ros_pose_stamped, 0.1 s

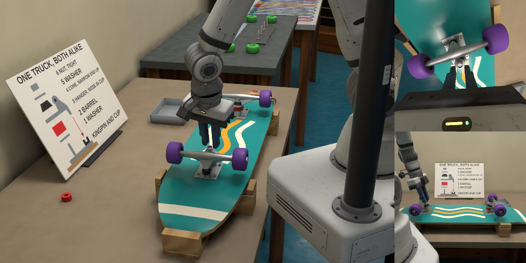R 299 272 968, 20 -16 -97, 80 59 7, 18. Base. Camera -651 718 1489, 83 -36 -43, -41 -91 -3
pose: {position: {x: 0.2986, y: 0.2722, z: 0.9680}, orientation: {x: 0.450, y: 0.884, z: -0.024, w: 0.128}}
gripper: {position: 0.0181}
base: {forward: 0.0000, left: 0.0000, turn_left: 0.000}

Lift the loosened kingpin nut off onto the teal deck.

pose: {position: {x: 0.2958, y: 0.2709, z: 0.9678}, orientation: {x: 0.637, y: 0.760, z: 0.003, w: 0.127}}
base: {forward: -0.0001, left: 0.0000, turn_left: 0.000}
